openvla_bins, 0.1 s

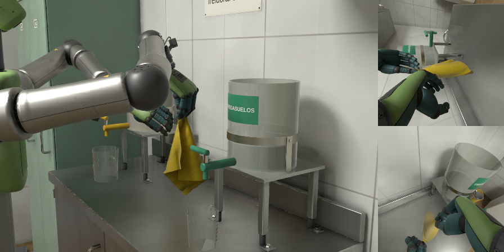R -16 -41 1222, -6 85 53, 90 27 -33, 0, tips 15 40 125, 21 50 126, 4 47 126, -12 47 122, -27 49 109. L -90 14 1321, 58 59 56, -61 -14 78, 36, tips 15 -21 124, 21 -72 125, 4 -73 125, -12 -73 121, -28 -75 109. Camera 481, -1 -98 -18

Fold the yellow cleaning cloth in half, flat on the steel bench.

129 128 128 129 140 137 0 128 128 128 128 128 128 128 128 128 128 128 128 128 128 128 124 132 123 131 130 124 97 128 128 128 128 128 128 128 128 128 128 128 128 128 128 128
